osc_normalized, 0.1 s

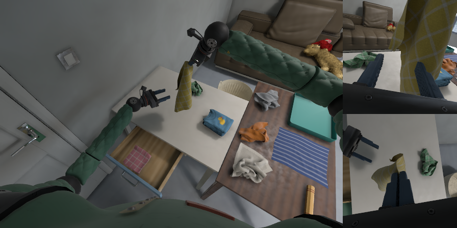R 791 -27 1238, 40 36 -84, 90 -34 28, 2. L 787 107 1004, 55 -83 -7, -83 -55 0, 55. Base. Head 6 53. Camera 138 7 1687, 59 6 -81, 10 -100 0

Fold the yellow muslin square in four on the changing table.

[0.000, -0.003, 0.000, 0.000, 0.000, 0.000, 1.00, 0.022, -0.041, 0.000, 0.000, 0.000, 0.000, -0.01, 0.000, 0.000, 0.000, 0.000, 0.000]
